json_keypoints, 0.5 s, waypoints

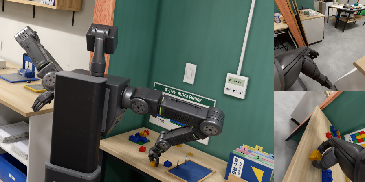R 298 -265 18, 16 -15 -98, 70 71 0, 26, tips 13 20 104, 19 58 105, 6 58 105, -8 34 52, -18 33 48. L 289 414 196, 42 40 -82, 85 -48 21, 81, tips 13 10 103, 18 -89 104, 3 -89 105, -11 -90 102, -24 -88 86. Base. Camera -1241 -542 790, 93 26 -25, 29 -95 12
{"right": {"points": [279.4, -246.6, 135.3, 282.3, -281.4, 18.2, 314.6, -248.8, 18.4], "thumb": [12.9, 19.6, 104.3], "index": [19.4, 58.0, 105.2], "middle": [5.6, 58.1, 104.7], "ring": [-8.2, 33.6, 52.3], "little": [-17.6, 32.9, 47.5]}, "left": {"points": [238.9, 366.7, 294.3, 332.3, 390.3, 206.8, 246.5, 438.5, 186.0], "thumb": [12.6, 10.3, 103.3], "index": [17.8, -89.0, 104.3], "middle": [3.3, -89.5, 105.3], "ring": [-10.6, -90.1, 102.1], "little": [-23.6, -87.9, 85.7]}, "base": [0.0, 0.0, 0.000]}

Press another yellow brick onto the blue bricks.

{"right": {"points": [295.3, -242.3, 171.2, 304.7, -271.3, 54.1, 325.4, -248.4, 54.2], "thumb": [15.7, 47.5, 94.4], "index": [17.8, 42.8, 101.2], "middle": [4.6, 43.0, 99.6], "ring": [-8.1, 33.7, 48.9], "little": [-17.4, 33.4, 44.6]}, "left": {"points": [239.0, 366.9, 294.3, 332.3, 390.4, 206.7, 246.5, 438.6, 186.0]}, "base": [-0.1, -0.1, 0.000]}
